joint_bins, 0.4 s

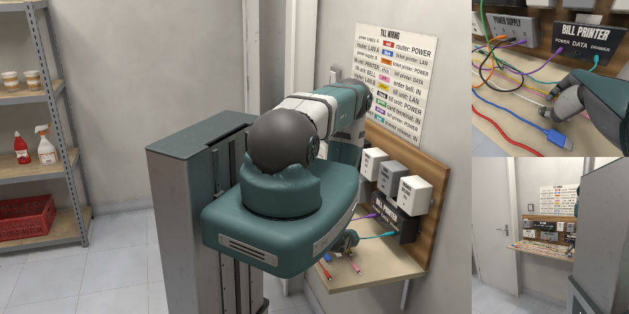R joints -92 86 108 -64 50, 8 459 893, -48 35 -81, 59 81 0, 9, tips 17 29 124, 16 63 125, 7 44 73. Torso joints 936. Base. Camera 341 -522 1664, -53 74 -41, 82 57 -3

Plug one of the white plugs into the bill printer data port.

134 125 137 128 118 56 127 126 128 128 130 128 128 128 128 128 128 128 128
